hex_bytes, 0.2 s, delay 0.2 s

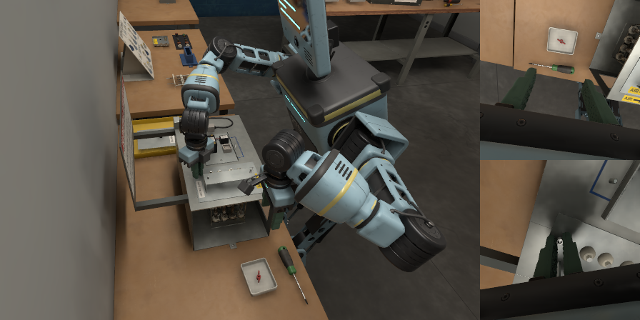R -96 739 762, 1 100 -1, 64 0 77, 10. L 116 622 508, 0 100 1, -26 -1 97, 64. Base. Camera 1715, 4 66 75, 100 -6 0

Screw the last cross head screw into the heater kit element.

7FF7FF7FA7FD8008C5FFF8008008008008008006B8800800800
